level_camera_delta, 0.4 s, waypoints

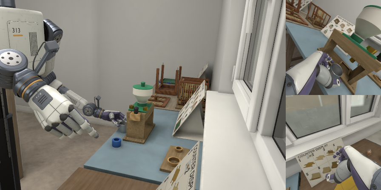R -119 231 502, 61 71 35, 49 0 -87, 40, tips 15 9 124, 15 85 125, 6 44 74, -10 40 66, -22 39 59. L -92 538 1241, 65 36 -67, -72 0 -70, 38, tips 15 -10 124, 15 -84 126, 6 -43 74, -10 -40 66, -22 -39 60. Base. Camera 585, 1 28 96, 100 -5 0

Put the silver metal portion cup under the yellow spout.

R500500500500500500499t500500500i500500500m500500500r500500500l500500500 L502503498500500500490t500493500i500507500m501500500r500499500l500501500 B500500500
